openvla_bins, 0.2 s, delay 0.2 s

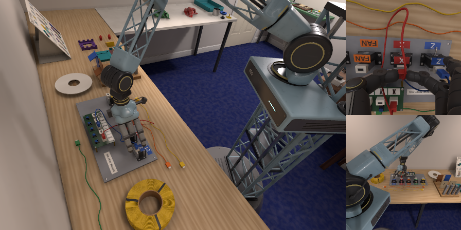R -200 68 847, -3 69 72, 51 64 -58, 11, tips 0 -20 157, 30 95 176, 0 14 160, -30 95 176. Base. Camera 762, 12 -68 -72

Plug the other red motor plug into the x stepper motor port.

128 128 129 128 128 128 0 128 128 128 128 128 128 128 128 128 128 128 128 128 128 128
